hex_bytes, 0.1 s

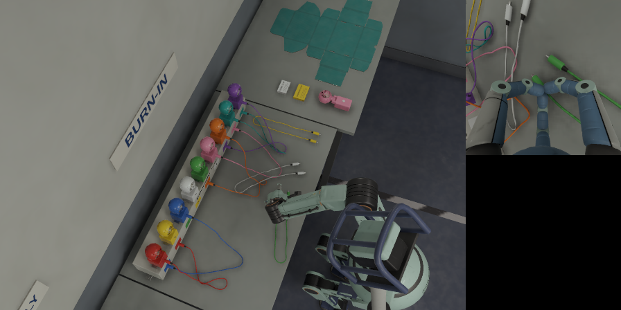R 114 1847 795, 8 80 60, -10 61 -79, 2, tips 0 -7 130, 9 4 132, -9 4 132. Base. Camera 1868, -4 88 47, 100 4 0

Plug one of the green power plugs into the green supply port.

8017D07BF800800800FFF80080080080080080080D7F27FE800800800
